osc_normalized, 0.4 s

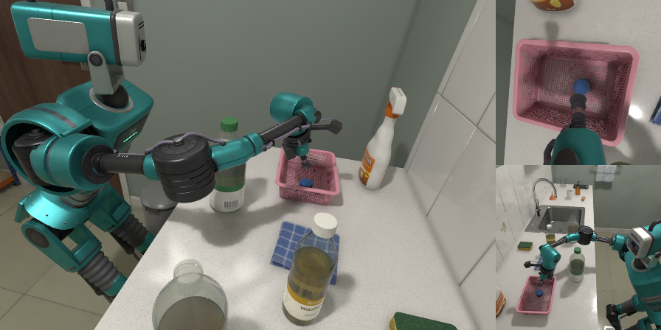R 575 66 77, 35 24 -90, 38 -92 -10, 40. Camera 532 -581 470, -14 83 -54, 97 21 7

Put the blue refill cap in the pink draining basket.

[-0.122, -0.083, 0.493, 0.062, -0.073, -0.001, -1.00]
